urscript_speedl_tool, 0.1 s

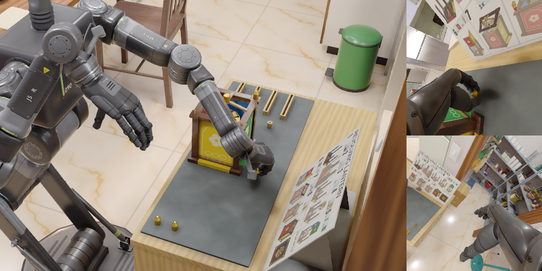R -143 753 910, 0 100 0, 94 0 -35, 96, tips 15 -12 123, 21 106 124, 4 106 125, -13 107 122, -28 104 102. L 212 1239 1311, -10 95 30, -95 0 -33, 11, tips 15 -33 125, 24 -60 126, 6 -60 125, -10 -40 60, -21 -39 55. Base. Camera 2119, 2 64 77, 100 -3 0

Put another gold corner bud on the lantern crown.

speedl(in_tool([0.000, 0.000, 0.000, 0.00, 0.00, 0.00]), a=5) # right
rq_move(0) # right
set_thumb([0.000, 0.000, 0.000]) # right
set_index([0.000, 0.000, 0.000]) # right
set_middle([0.000, 0.000, 0.000]) # right
set_ring([0.000, 0.000, 0.000]) # right
set_little([0.000, 0.000, 0.000]) # right
speedl(in_tool([0.000, 0.000, 0.000, 0.00, 0.00, 0.00]), a=5) # left
rq_move(255) # left
set_thumb([0.000, 0.000, 0.000]) # left
set_index([0.000, 0.000, 0.000]) # left
set_middle([0.000, 0.000, 0.000]) # left
set_ring([0.002, -0.011, -0.020]) # left
set_little([0.000, 0.000, 0.000]) # left
set_base([0.000, 0.000, 0.00])
